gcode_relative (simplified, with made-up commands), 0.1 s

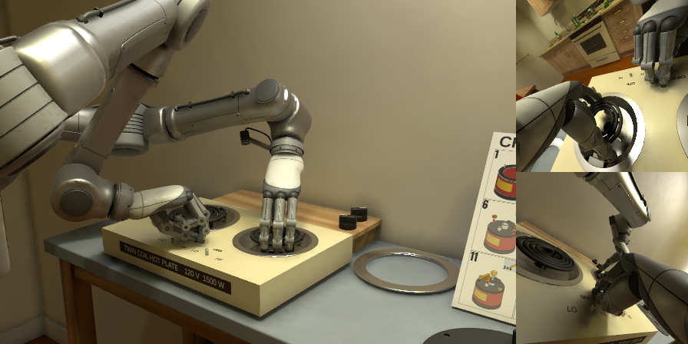R 463 -42 74, 51 -21 -84, 78 -31 55, 0, tips 18 48 130, 27 54 136, 7 52 134, -11 44 67. L 570 -135 73, -3 4 -100, 75 66 0, 95, tips 10 2 135, 29 -108 134, 7 -109 136, -13 -107 132. Base. Camera -81 -773 412, 67 70 -23, 72 -70 -2

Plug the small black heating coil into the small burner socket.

T1 G91 G1 X1.8 Y-0.4 Z4.3
T2 G91 G1 X-4.7 Y-0.3 Z0.7 A0.0 B0.0 C0.0 S79.2
T2 M100 (thumb) 0.9 -1.7 0.1
T2 M100 (index) 0.2 -1.5 -0.4
T2 M100 (middle) 0.5 -2.0 0.1
T2 M100 (ring) 0.8 -1.6 -0.8
